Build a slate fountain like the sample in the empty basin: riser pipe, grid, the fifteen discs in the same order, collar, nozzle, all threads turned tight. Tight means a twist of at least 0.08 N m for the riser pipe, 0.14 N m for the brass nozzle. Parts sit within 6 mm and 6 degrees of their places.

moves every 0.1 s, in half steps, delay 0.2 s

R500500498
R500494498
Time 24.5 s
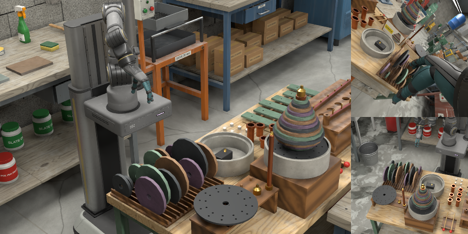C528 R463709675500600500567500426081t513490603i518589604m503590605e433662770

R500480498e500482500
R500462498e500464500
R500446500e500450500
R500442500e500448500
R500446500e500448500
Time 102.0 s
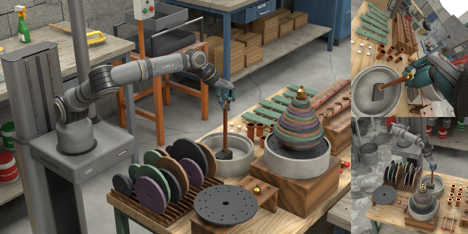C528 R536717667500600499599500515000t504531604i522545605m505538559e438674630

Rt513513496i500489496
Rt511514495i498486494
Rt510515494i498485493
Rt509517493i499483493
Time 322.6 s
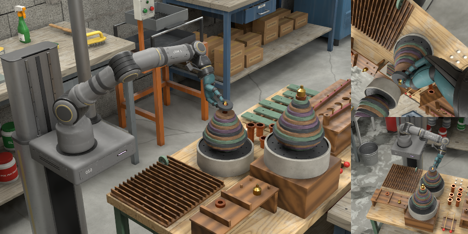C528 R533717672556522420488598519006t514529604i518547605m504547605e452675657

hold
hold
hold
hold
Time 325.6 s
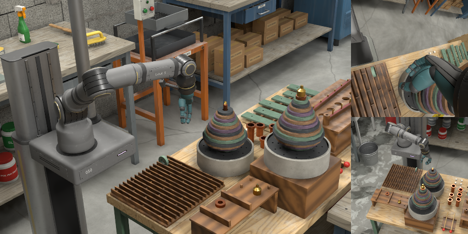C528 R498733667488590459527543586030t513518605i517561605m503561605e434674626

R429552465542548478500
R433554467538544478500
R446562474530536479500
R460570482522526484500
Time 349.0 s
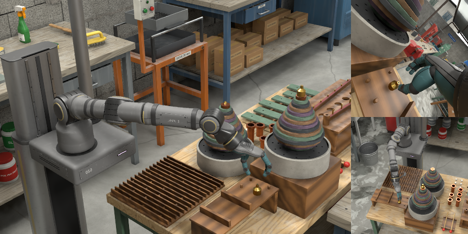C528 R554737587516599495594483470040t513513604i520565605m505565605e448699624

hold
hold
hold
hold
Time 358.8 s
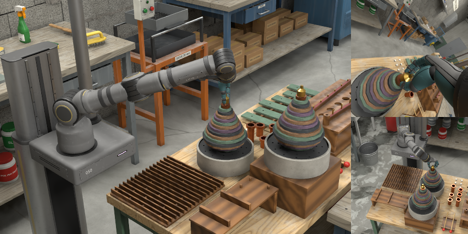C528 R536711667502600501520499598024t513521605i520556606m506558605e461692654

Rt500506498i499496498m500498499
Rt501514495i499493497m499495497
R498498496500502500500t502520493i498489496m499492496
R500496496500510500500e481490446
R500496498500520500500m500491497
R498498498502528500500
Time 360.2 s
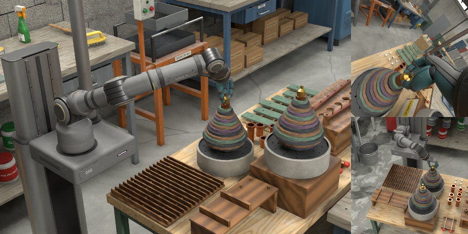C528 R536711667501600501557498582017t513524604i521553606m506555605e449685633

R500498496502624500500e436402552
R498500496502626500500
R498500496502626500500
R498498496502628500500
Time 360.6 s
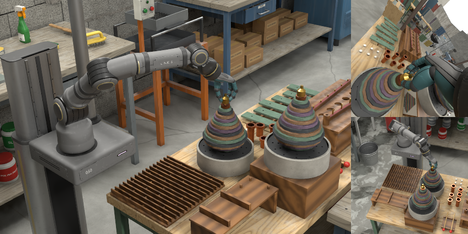C528 R536711667501600500596499527017t512524604i521553606m506555605e437670634

R499498494502628500500e527488587
R499498494500628500500
R499498494498628500500
R500498496498628500500
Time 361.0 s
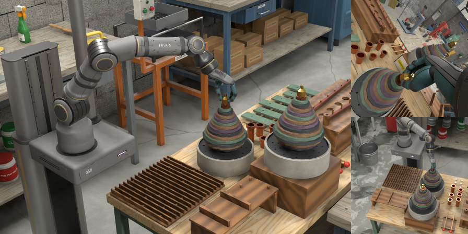C528 R536711667500600501588500453017t513524604i521553606m506555605e435661651

R498498496498620502500
R498498496498594502500
R496498498498570502500t503520494i497491497
R498498496500552500500
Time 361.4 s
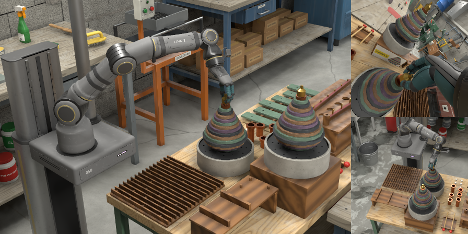C528 R537711667500600500533500406017t513523604i521552605m506554605e449670664

R496498498500540500500
R494498497500524500500t503518494i498492497m499494497e534590560
Rt504520493i498491497m499493497
Rt503517494i499492497m500494497
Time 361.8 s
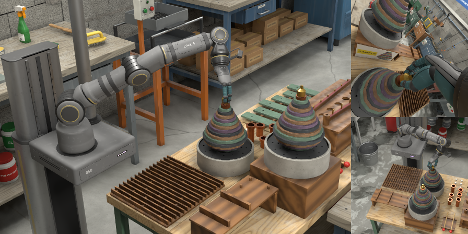C528 R537711667500600500502500400017t513523604i520552605m506554605e459685675

R494498497t502515496i499493498m500495498
Rt502516495i499491497m500494498
Rt502519494i498490496m500493497
R496498498500500500500
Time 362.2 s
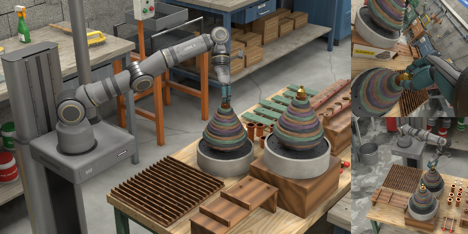C528 R536711667500600500500500400018t514523604i520553606m505554605e461693679

hold
Rt501519494
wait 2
R500498496502490500500t500511497i499494498m500496498e484446464
R498498498502480500500t500501500i500499500m500499500
R496498498502472500500t500499500i500501500m500501500
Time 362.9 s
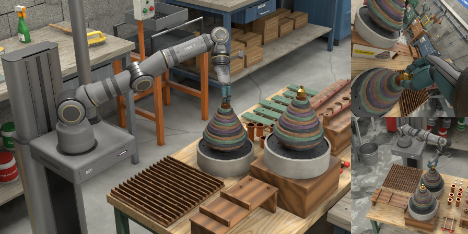C528 R536711667500600499500499400017t514524604i520553605m506554605e461693680

R494498497500470500500t501499500i500502500m500502500
R496500498500470500500t500499500i500502500m500502500
R496498498500472500500t500498500i500503500m500503500
R498500498502472500500t499495500i500506500m500505500
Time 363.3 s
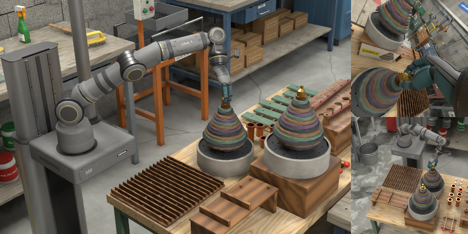C528 R536711667500600499515499401022t515521605i521555605m506556605e456679671

R498500498502472500500t498495500m500505500
R498500498502468500500t498497500i499504500
R498498498500442500500
R500498498500410500500
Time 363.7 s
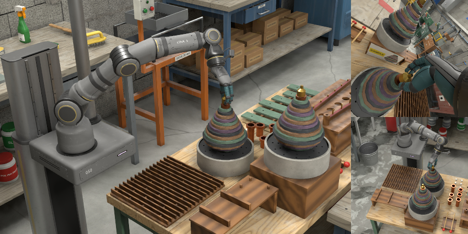C528 R536712667500600500532500405032t514516605i521561605m506561605e451673667

R498498498500384500500e422440434
R496498498502372500500
R498498500502368500500
R500498500502368500500
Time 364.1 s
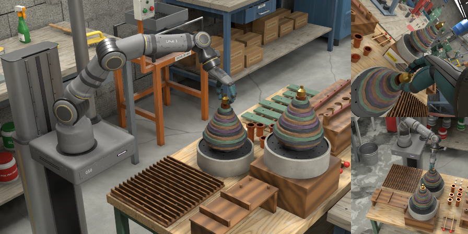C528 R536712667499600500576500435033t513516605i520562605m506562605e441664659

R500496498502368498500e492534401
R500496496502368498500
R501494494504368496500
R501494494504368498500
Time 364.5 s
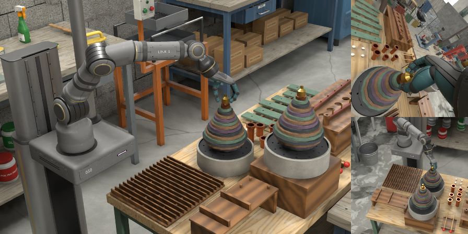C528 R536712667498600499600502510033t513516605i520562605m506562605e434662645

R501496494504378498500
R501500494502388500500
R500502496500402500500
R500502498500422500500
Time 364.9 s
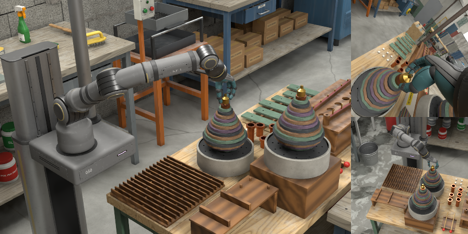C528 R536711667500600500565500576033t513516605i520562605m506562605e444678633

R496504500500446500500e574550624
R494504501500470500500e546536601
R492498503
R494496501498496500500
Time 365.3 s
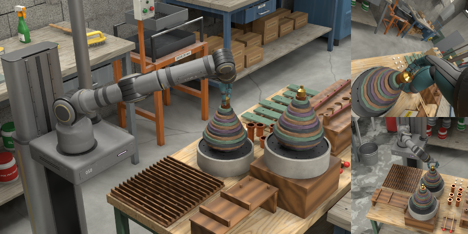C528 R536712666499600500526500597033t513516605i520562605m506562605e458689648

R496498498
hold
hold
hold
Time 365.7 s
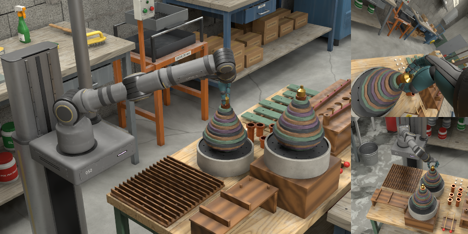C528 R536712667500600500522500597033t513516605i520562605m506562605e461692655

Rt500507500i500495500m500496500
hold
Rt500507500i500495500m500496500
Rt500506500i500495500m500496500
Rt500505500i500495500m500496500
Rt500500499i500494500m499500500
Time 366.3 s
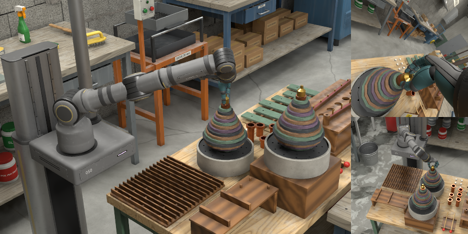C528 R536712667500600500523500597022t513523605i520556605m506558605e461692655

Rt500505498i500498499m500498499
Rt501513496i499495498m500495498
Rt502520494i499493497m500492497
Rt501515496i499494498m499494498
R500496498500504500500m499493498e487486469
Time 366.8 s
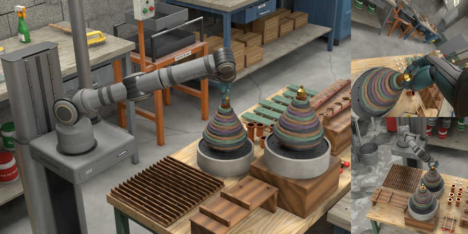C528 R536712667500600500523500597018t513525604i520554605m506556605e461692655

R500496498500516500500i499493498e465466426
R498498498500526500500
R498498498502532498500t500517494i499492497m500493497
R498498498502532498500t501519493i498491497m500491496
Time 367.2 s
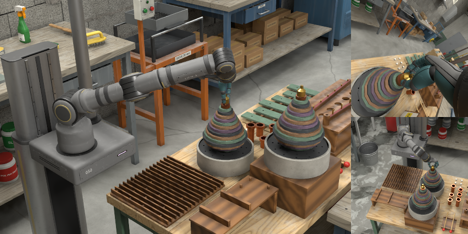C528 R536712667500600499527501596017t514525604i520554605m505556605e459690650

R498498498500532498500t501520493
R498498498500532500500
R500498498500534500500t501519493
R500496498500556500500
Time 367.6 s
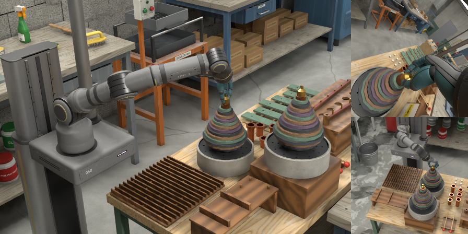C528 R536712667500600499545501589017t513526604i520554605m506556605e451683639

R500496498500586500500
R500496498500610498500
R500498496500622498500
R500498496500624498500e449420581
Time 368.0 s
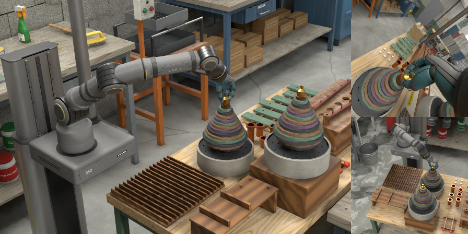C528 R536712667499600499575501566017t513525604i520554605m506556605e443675636

R500498496500626498500
R501496494500626498500
R501496494500626498500
R501496494500626498500
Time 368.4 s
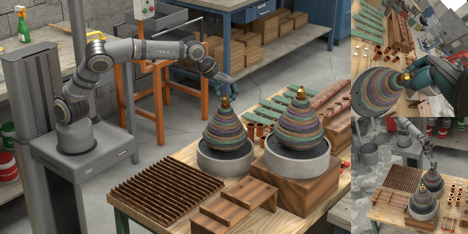C528 R536712667499600499600501497017t513526604i520554605m506556605e434661648

R501496494500628498500
R499496494498628498500
R499496494498626498500
R499496494498606498500
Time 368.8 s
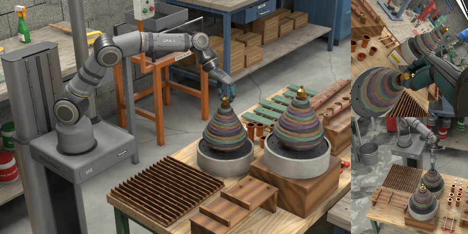C528 R536712667499600501571501429017t514526604i520554605m506556605e439661661

R497496494498576500500
R496496496500554500500
R499496494500542500500
R494496495500534500500e548600541
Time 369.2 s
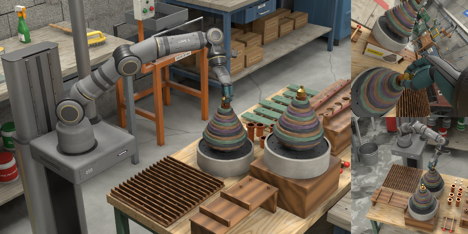C528 R537712667500600499519500402017t513525604i520553605m506556605e452674671

hold
R492496495502510500500
R492496495
hold
